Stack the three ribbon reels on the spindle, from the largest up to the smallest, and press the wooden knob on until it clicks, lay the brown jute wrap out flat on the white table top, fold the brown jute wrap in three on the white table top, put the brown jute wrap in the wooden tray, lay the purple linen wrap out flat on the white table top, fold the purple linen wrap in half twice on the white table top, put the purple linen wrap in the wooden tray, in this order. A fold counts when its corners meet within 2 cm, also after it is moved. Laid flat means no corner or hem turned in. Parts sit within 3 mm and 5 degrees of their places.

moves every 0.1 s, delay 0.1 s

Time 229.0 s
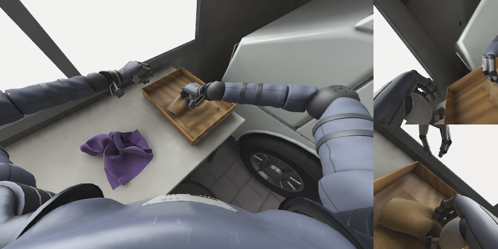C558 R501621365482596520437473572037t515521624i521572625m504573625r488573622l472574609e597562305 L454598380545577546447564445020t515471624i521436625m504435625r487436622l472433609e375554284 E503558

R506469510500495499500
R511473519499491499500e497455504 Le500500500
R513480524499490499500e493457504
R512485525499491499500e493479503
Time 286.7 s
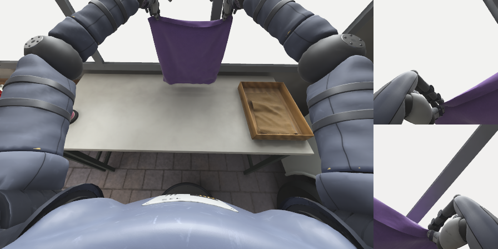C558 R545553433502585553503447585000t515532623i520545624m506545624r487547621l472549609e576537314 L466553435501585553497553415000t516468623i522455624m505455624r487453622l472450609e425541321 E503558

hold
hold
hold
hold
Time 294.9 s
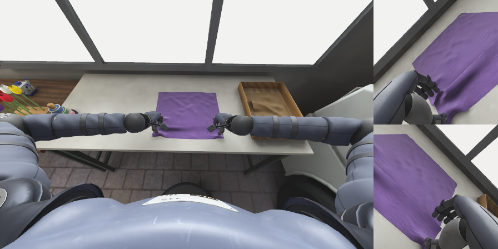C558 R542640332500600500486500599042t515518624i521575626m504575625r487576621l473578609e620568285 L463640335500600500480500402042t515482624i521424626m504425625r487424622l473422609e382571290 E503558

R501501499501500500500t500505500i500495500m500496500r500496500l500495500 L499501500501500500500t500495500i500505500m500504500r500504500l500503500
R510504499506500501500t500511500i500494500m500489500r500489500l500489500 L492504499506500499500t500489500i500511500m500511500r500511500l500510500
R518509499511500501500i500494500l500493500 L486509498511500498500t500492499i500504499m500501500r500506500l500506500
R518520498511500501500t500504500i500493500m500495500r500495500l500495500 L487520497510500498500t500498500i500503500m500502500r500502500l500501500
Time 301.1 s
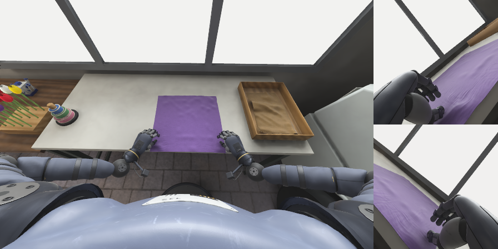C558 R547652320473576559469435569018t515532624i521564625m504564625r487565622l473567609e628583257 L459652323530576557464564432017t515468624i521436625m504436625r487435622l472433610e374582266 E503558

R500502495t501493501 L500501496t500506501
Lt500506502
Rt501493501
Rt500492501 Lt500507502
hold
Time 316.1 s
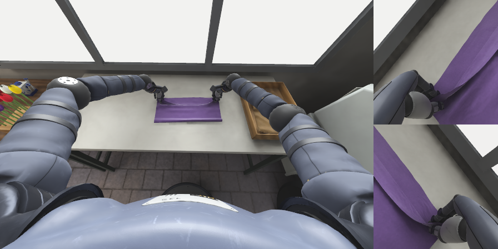C558 R549653394505599487466514593000t515543625i522552626m504551626r488545620l473549610e581581306 L458653393495599487467486407000t517460625i522447626m503450627r488453620l472451609e416564317 E503558

hold
R502501505 L500499503
R502501510 L500500506
R500501512 L500501507
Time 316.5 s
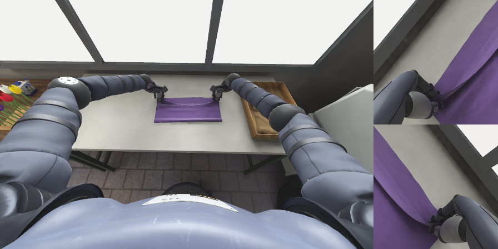C558 R549653395505599487466514593000t515543625i522552626m504551626r488545620l473549610e579581307 L458653394495599487467486407000t517460625i522447626m503450627r488453620l472451609e417564317 E503558

R500501511 L499500506
R500501507 L500500504
hold
hold
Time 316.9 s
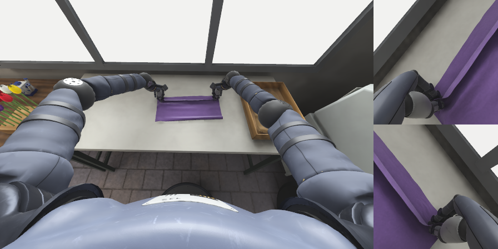C558 R549653399505599487466514593000t515542625i522552626m504551626r488545620l473549610e571579309 L458653396495599487467486407000t518459625i522447626m504455624r488453620l472451609e419566317 E503558

hold
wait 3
Lm501503499
Rt501511495i498494497m500498498r500505501l499504500 Lt499488495i499508497m500497500r500495501l499496500
Rt500497499i499505499m500507499r499512501l498512501 Lt498502498i499497499m500487501r500491501l499490501
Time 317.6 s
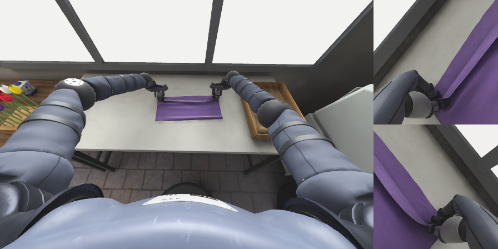C558 R549653400505599487466514593000t515543625i522552626m504551626r488545620l473549610e571579310 L458653396495599487467486407000t518459625i522447626m504455624r488453620l472451609e419566317 E503558

Rt500487500i499511500m500513500r500514501l499519501 Lt497512499i499487500m500482501r500487501l499483500
Rt500485500i500515500m500513499r500515501l500514500 Lt497514500i499488499m500485501r500491500l501486500
R500499500t500487501i500511500m500509500l501507499 Lt498513500m500489500r500490500
Rt500495500i500509499r500507500l501502499 Lt500505500i500496499m500495500l501496499
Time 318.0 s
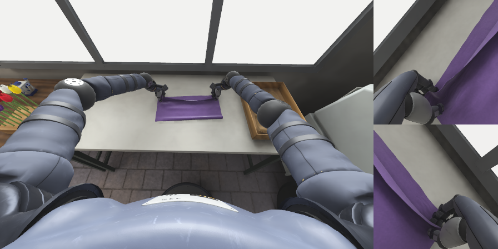C558 R549654399505599487466514593013t515533624i521560625m504562625r487559621l471566610e571579309 L458653396495599487467486407014t515467624i521438626m504439625r488441621l472436610e419566317 E503558

Rm500501500r500503500 L500500500t500501500i500499500m500498500
Ri500503500
Ri500499501 Li500501500
Rt500506499i500501501m500499500r500497500l500497500
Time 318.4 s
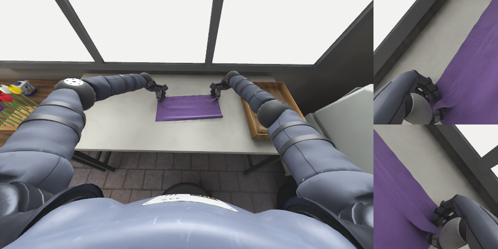C558 R549654399505599487466514593024t515528624i521568625m504566625r487566622l472568610e571579309 L458653396495599487467486407023t515472624i521434626m504434625r488435621l472432609e419566317 E503558

Rt501512497i500498499m500498499
Rt502517495i500494498m500496499
Rt501512497i500495499
R500500500501500500500t500505499i500498500 L500500500501500499500
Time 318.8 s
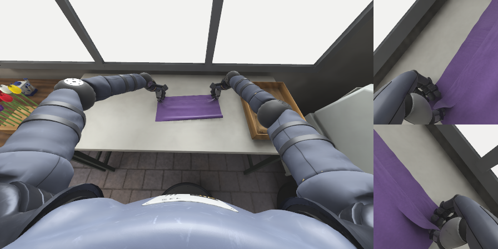C558 R549654399505599487466514593007t516541621i521564624m504563624r487563622l472565610e571579309 L458653396495599487467486407022t515472624i521435625m504435625r488434621l472432609e419566317 E503558

R500499500506500502500t499485504i500502502m500503501r500503500l500503500 L499499500506500498500
R501499499511501504500t499484504e534506489 L498499500511500497500
R502499498513501505500 L499498499513501495500
R501498497514501505500 L500497498514501494500
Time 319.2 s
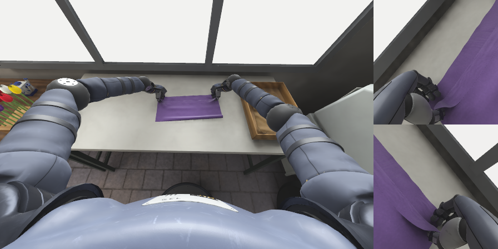C558 R549654400501600498466502594019t515531624i521565626m504565625r487566622l473568610e579581307 L458654397498600498466498406022t515472624i521435625m504435625r488434621l472432609e415565316 E503558

R500486498512501504500 L500486498512501495500e479495491
R500470499508500503500 L500470499508501497500
R508464492507498503500 L494464495507503497500
R517468481507495504500 L486468488508506496500
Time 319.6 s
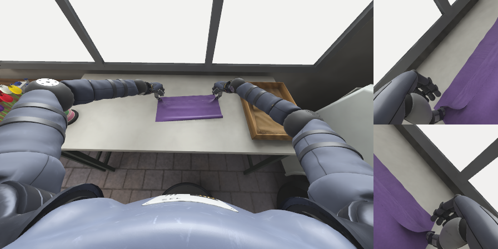C558 R549645399496599514467485593022t515529624i521565626m504565625r487566622l473568610e592582301 L458645397505599514465515408022t515472624i521435625m504435625r488434621l472432609e406562312 E503558

R525475472509493505500 L480474483510509495500
R528479469512492506500 L477479481511511494500
R525485472511493505500 L479486482510510495500
R520490479508494504500 L484490487508507496500
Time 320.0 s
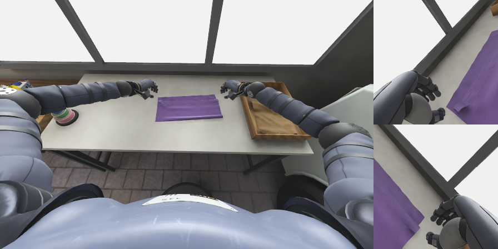C558 R560634388487595529459468586022t515529624i521565626m504565625r487566622l473568610e612579288 L449634390515595528454532417022t515472624i521435625m504435625r488434621l472432609e390560301 E503558

R512495488504496503500 L491495493504504497500
L496499498
hold
hold
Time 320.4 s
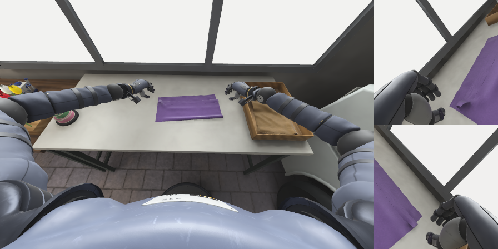C558 R564632384482593533456462582022t515529624i521565626m504565625r487566622l473568610e619577280 L446632387520593532451538421022t515472624i521435625m504435625r488434621l472432609e384561295 E503558

R497507498501501500500t500498500i500502500m500502500r500502500l500502500 L507508494502497499500t500503500i500497500m500497500r500497500l500497500
R495515497503502501500t500497500i500503500m500503500r500503500l500503500 L512515489504494499500e498544482
R493520496504503502500 L512520487505492498500e501547479
R491524496505504503500 L517522485506490497500e506552476
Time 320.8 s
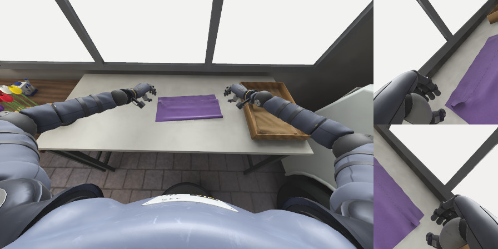C558 R563636384482592536459460582026t515527624i521567626m504567625r487568622l473570610e618580279 L450636385519591537456541420027t515474624i521432625m504432625r488432621l472430609e383570291 E503558

R491529496505505503500 L519527483507489497500e513556475
R492526503504504502500 L514524494506491498500
R493521513 L508520506503495499500
R492517520501501500500 L504518516501498499500
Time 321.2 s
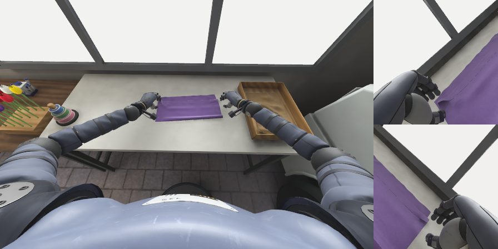C558 R559647384481588543465453581028t515526624i521568626m504568625r487569622l473571609e612595275 L456646381517587546470549419028t515475624i521432625m504432625r488432621l472429609e388591283 E503558

R491515523 L502516521
R491509522 L502509522
R492502521 L502501521
R492502519 L502500519
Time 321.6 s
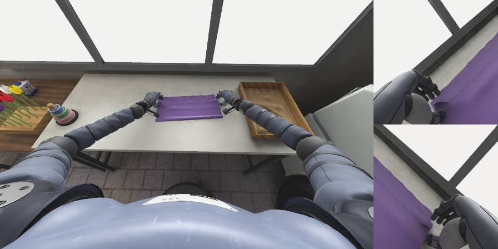C558 R555652394481588543465453581026t515527624i521568626m504568625r487569622l473571609e604594284 L457651390517587547471550418028t515475624i521432625m504432625r488432621l472429609e396596286 E503558

R492501518t500498500 L502500517
R493499516 L501499516
R494497515t500497501 L502498514
R494496515 L502497514
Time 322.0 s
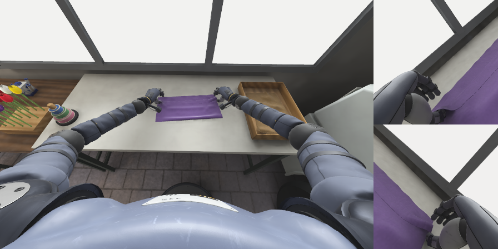C558 R551652401481588543465453581027t515526624i521568626m504568625r487569622l473571609e598589293 L458651397517587547471550418028t515475624i521432625m504432625r488432621l472429609e400595291 E503558

R495496515 L503498515
R496498514t500501500 L502500515
R497499513 L502501514
R499499508 L500501509
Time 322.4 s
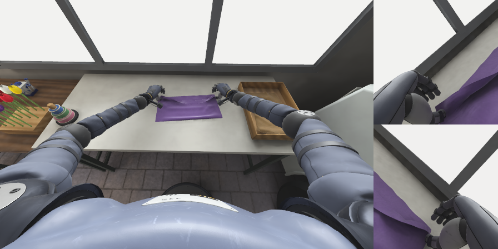C558 R549651407481588543465453581029t515524625i521568626m504568625r487569622l473571609e591582301 L459651404517587547470550418028t515475624i521432625m504432625r488432621l472429609e405594296 E503558

R500499503
hold
hold
hold
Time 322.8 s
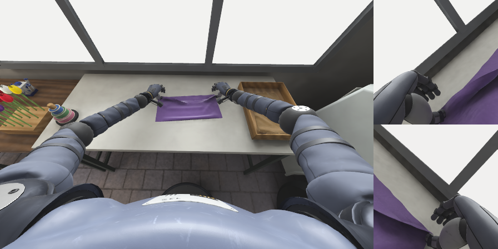C558 R549651409481588543465453581028t515525625i521568626m504568625r487569622l473571609e588580304 L459651405517587547470550418028t515475624i521432625m504432625r488432621l472429609e407594298 E503558

hold
hold
hold
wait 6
R492498502 L500501500
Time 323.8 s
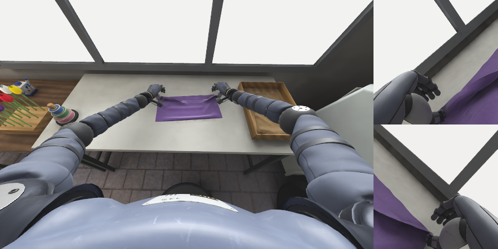C558 R549651409481588543465453581028t515525625i521568626m504568625r487569622l473571609e588580304 L459651405517587547471550418028t515475624i521432625m504432625r488432621l472429609e407594298 E503558

R484497504500499500500 L500502501501499501500
R480499502500497500500
R480500499500496499500 L500500500500500500500
R480501497500495499500
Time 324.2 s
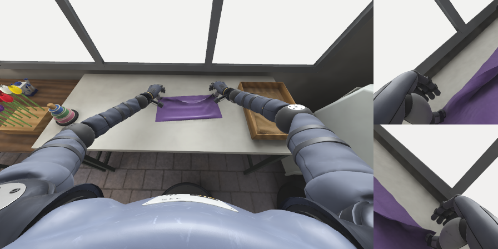C558 R544650410480588543464453580028t515525625i521568626m504568625r487569622l473571609e584580305 L459652406516586548471550419028t515475624i521432625m504432625r488432621l472429609e407595297 E503558

R481501497500495500500
R481500497 L501500500
R480500496500499500500
R480501496
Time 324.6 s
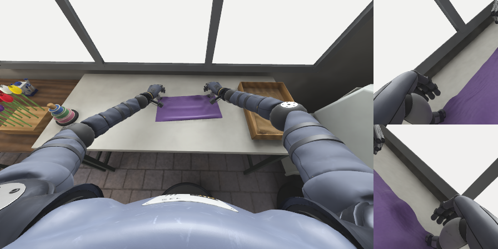C558 R535651409478588541459453578028t515525625i521568626m504568625r487569622l473571609e581580307 L459652406516587547471550419028t515475624i521432625m504432625r488432621l472429609e407595298 E503558

R480501496
R480500496
R480500497
R480500497
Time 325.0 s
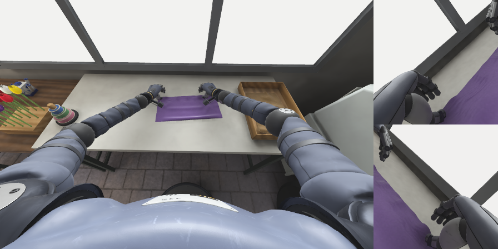C558 R526651407478588541458453578028t515525625i521568626m504568625r487569622l473571609e579585305 L459652406516587547471550419028t515475624i521432625m504432625r488432621l472429609e407595298 E503558

R480500496
R480500497
R481500498
R480500498
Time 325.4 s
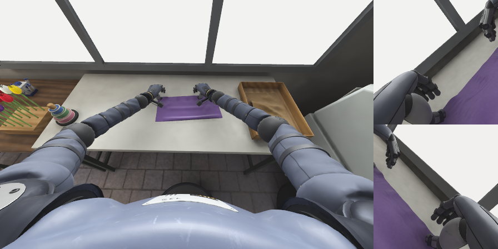C558 R517651406478589541458453578028t515525625i521568626m504568625r487569622l473571609e574592302 L459652406516587547471550419028t515475624i521432625m504432625r488432621l472429609e407595298 E503558

R480501498
R480500498
R480500498
R480499499
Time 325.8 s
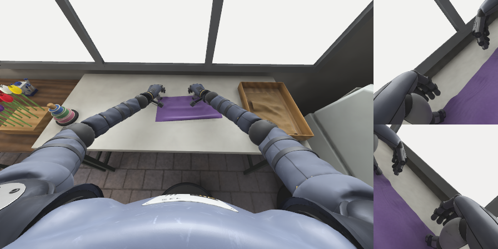C558 R508651405478589541458454578028t515525625i521568626m504568625r487569622l473571609e567596301 L459652406516587547471550419028t515475624i521432625m504432625r488432621l472429609e408595298 E503558

R480500499
R480501499
R480499500 L500499500
R481495500 L500495500
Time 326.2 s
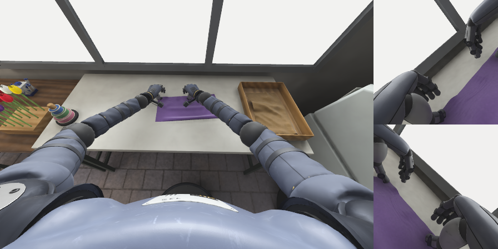C558 R499651404478588541458453578028t515525625i521568626m504568625r487569622l473571609e560597300 L459652406516587547471550419028t515475624i521432625m504432625r488432621l472429609e407595298 E503558

R484490500 L499489500
R498480498 L497478498
R516471496499500500500 L495470496499501500500
R535477491 L496476492498503501500
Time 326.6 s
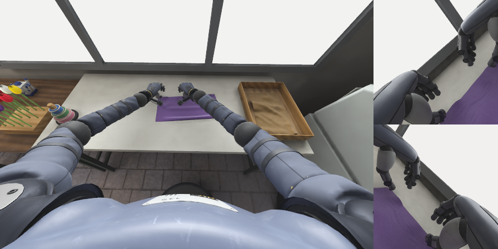C558 R494646404478589541458453578028t515525625i521568626m504568625r487569622l473571609e557598300 L459646405516587547471550419028t515475624i521432625m504432625r488432621l472429609e404591298 E503558

R547488487498500499500 L496488489497504502500
R552495485497501499500 L495494488497504501500
R552495486 L494494488497504501500
R552495486498500499500 L493495488497504501500
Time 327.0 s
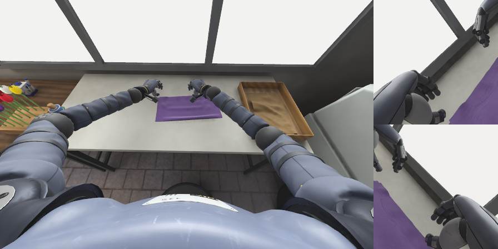C558 R512639399480590539459456580028t515525625i521568626m504568625r487569622l473571609e577599296 L456639401517588544466547418028t515475624i521432625m504432625r488432621l472429609e396581299 E503558

R552494486497500499500 L494494488497504501500
R552494486497501499500e544483486 L495494488497504502500
R552494486498501499500 L495494488497504502500
R551494487498500499500 L495494488497504501500
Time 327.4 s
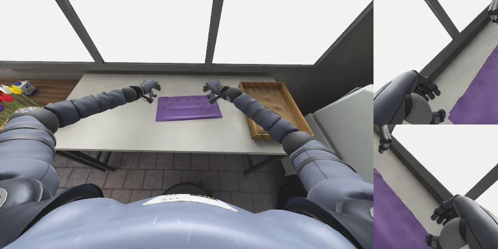C558 R536637393482591536459459581028t515525625i521568626m504568625r487569622l473571609e598595289 L454637396517591539460542419028t515475624i521432625m504432625r488432621l472429609e391573298 E503558

R547495487497500499500 L494494489497504501500
R537495490498501499500 L495496492497503501500
R524497494 L497497495498502500500
R511499497 L499499497499501500500
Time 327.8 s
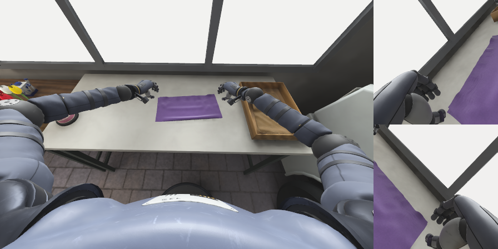C558 R556635387483593534459462583028t515525625i521568626m504568625r487569622l473571609e612587282 L451635391518592534455538419028t515475624i521432625m504432625r488432621l472429609e388566298 E503558

hold
R500500500 L500500500
hold
hold
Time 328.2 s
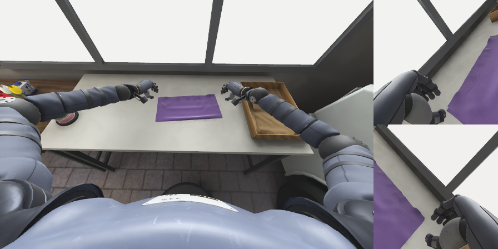C558 R559634387484593534459462583028t515525625i521568626m504568625r487569622l473571609e614586281 L451634390518593533454538419028t515475624i521432625m504432625r488432621l472429609e387564298 E503558

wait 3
L501499500
R500500500
hold
hold
R490504500501505500500t500503499i500498499r500496500l500496500 L508504496501506499500t500497500i500501500r500504500l500504500
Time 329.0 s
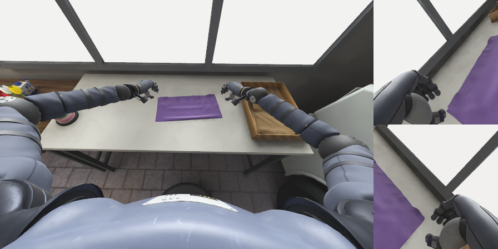C558 R559635387484593534459462583028t515525625i521568626m504568625r487569622l473571609e614586281 L451634390518593533454538419028t515475624i521432625m504432625r488432621l472429609e388564298 E503558

R481508501502511501500t500509498i500495499m500499500 L516508493502511498500t501492499i500503500m500502500
R475510502504514501500t500503500i500498500m500500501 L521511491503514498500t500498500i500501500m500501500
R473510503505517501500t500506499i500497500m500498500 L523511490503516497500t501493498i500504499m500502499
R473512502505518501500t501511497i500494499m500496499 L525512490503517496500t500501500i500502500m500503500
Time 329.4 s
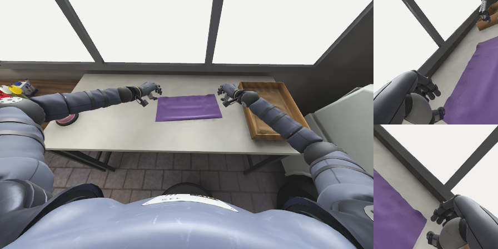C558 R552637387487591538471460587021t515531624i521565625m504568625r487565622l473567610e606597279 L458637388524591533444541428022t515470624i521434625m504433625r488435621l472433609e389566299 E503558

R476514502504517501500t501500500i500499500m500499500 L522515491503516497500t500497500i500502500m500501500
R481521502503513500500t500504499i500497499m500498499 L517522493502512498500t500492498i500504499m500502500e514521505
R487529501502508500500t499492503i500503501m500499501 L512529496502507499500t500502500i500499500m500499500e514527501
R493528500t499495501m500499500 L506528497t500504501i500499500m500501500
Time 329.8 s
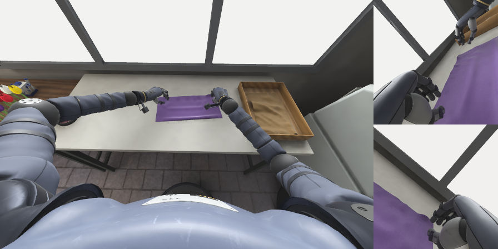C558 R542644389496589545493454589014t516535623i521562625m504565625r487565622l473567610e587613275 L468644384536589529431546444016t515467623i521437625m504435625r488435621l472433609e395572302 E503558

R497522500 L502521499i500498501
R500512500t500498500 L500511500
hold
Rt500497501
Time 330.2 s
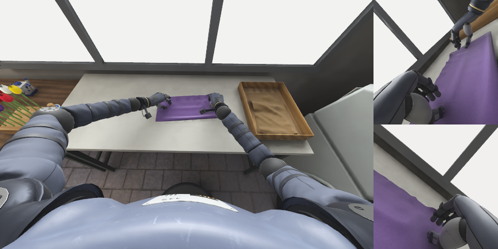C558 R540653389497588546495453588017t515532623i521564626m504564625r487565622l473567610e580617274 L469653383537588529430547446018t515468624i521436625m504436625r488435621l472433609e399579302 E503558

Rt500496501 Lt500504501
R500502501t500495502 L500502498499499500500t500505501
R498502506500498500500t500494502 L502502487499496500500
R497503511500496500500 L504503475500492500500t500506501
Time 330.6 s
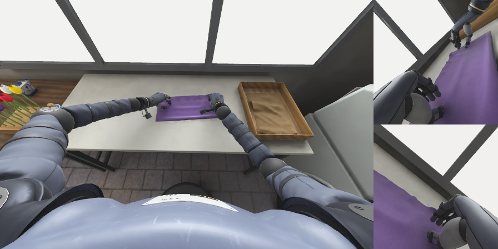C558 R540653389497588547495453588017t515532624i521564626m504564625r487565622l473567610e580617274 L469653383537588529430547445017t515468624i521436625m504436625r488435621l472433609e398579302 E503558

R496503513500494499500t500494501 L504503468500490500500t500506502
R494503513500494499500t500494501 L505502467500490500500t500507502
R493504514500495500500t500493501 L507502468500490500500t500508502
R491504513499494500500 L509503468500490500500
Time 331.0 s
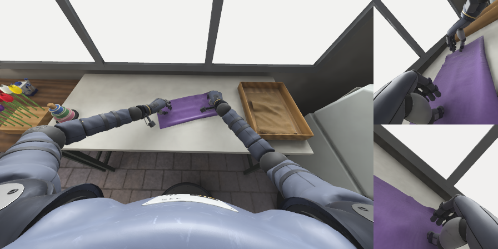C558 R538652394494588547488453587019t515531624i521564626m504564625r487565622l473567610e581613280 L472653371533588534438547437017t514468624i521436625m504436625r488435621l472433609e391588289 E503558

R490504512499494500500 L510503468500490500500t501508501
R489504512500494500500t501494501 L512503469499489500500
R486504511500494500500t502494501 L514503470499489501500t502509501
R484504510500494500500 L515503471500489501500t502509502e517529466
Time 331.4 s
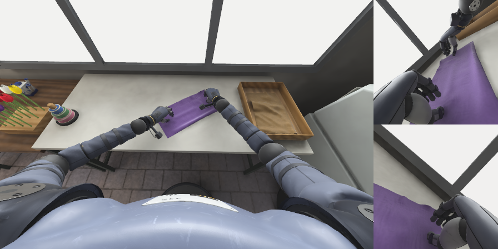C558 R533652400490588546481453586020t514530624i521564626m504564625r487565622l473567610e579608286 L476653357528588538449547428018t514469624i521436625m504436625r488435621l472433609e392604270 E503558

R482504508500494500500 L517503472500489500500e521527467
R481504507499494500500 L519503473500489500500
R479504505499494500500t502494502 L521504474499489500500t503509502
R478504504500494500500 L522504475499489500500
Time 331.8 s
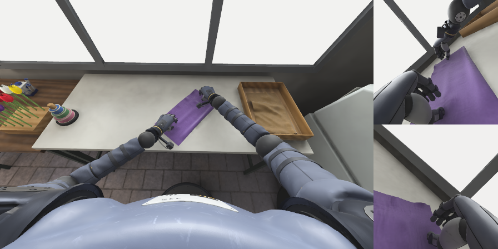C558 R526653403486588545473453584020t514530624i521564626m504564625r487565622l473567610e576604293 L483653345521588543460547421019t514470624i521436625m504436625r488435621l472433609e400616256 E503558

R476504502500494500500 L524504476500488500500
R476504500499494500500t502493501 L525504478500488500500
R474505497499493500500 L527504480499488500500
R473505495500493500500t503493501 L527503481499488500500t503510502e544513476
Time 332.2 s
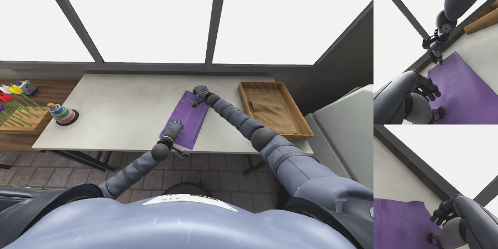C558 R515652404482588543466453581019t514530625i521564626m504564625r487565622l473567610e571600297 L493653335514588545475547416019t515469624i521436625m504436625r488435621l472433609e416625243 E503558

R476504489500494500500 L524503478500489500500t503511501e534508480
R480504482499496500500 L519503476500491500500e520503487
R489505476499498500500 L511503473e506500488
R496505475500499500500e513516483 L503503474t501510502e498498485
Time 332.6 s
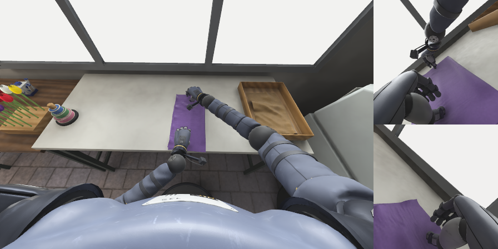C558 R505652399478588541459453578020t516530624i521564626m504564625r487565622l473567610e569600297 L502653326506588547488547413020t516470624i521436625m504436625r488435621l472433609e430629234 E503558

R500504484t501492501e510509489 L499503484t500510502
R501504494 L500503494t499510502
Rt500492501 Lt498510502
Rt499493501
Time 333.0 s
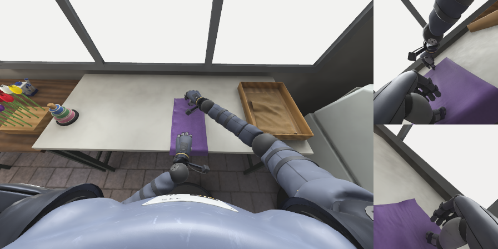C558 R503652392477588542458453578020t517529624i521564626m504564625r487565622l473567610e573604293 L503653319506588547489547413020t517471624i521436625m504436625r488435621l472433609e430628230 E503558

Lt498510501
Lt497510501
Rt499493502 L499504501
Rt498493502
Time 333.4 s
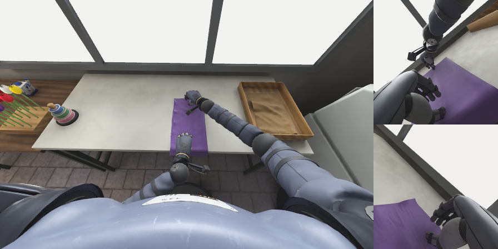C558 R503652392477588542458453578020t516529624i521564626m504564625r487565622l473567610e573604293 L503653318506588547489547413020t517471624i521436625m504436625r488435621l472433609e430628230 E503558

hold
Rt498492501 Lt497510501
R502502500t498488501i500504500m500504500r500504500l500504500 L499501501t497515501i500495500m500495500r500495500l500495500
R502488499t498478500i500512500m500512500r500512500l500512500 L498487501t496526500i500487500m500487501r500488500l500486500
R503474494t499468498i500520500m500517500r500518500l500516500 L497473500t497534498i500481500m500482500r500482500l499481500
R507472478502500501500t500480498i500516500m500516500r500516500 L493471499502502500500t500520498m500485500l500485500
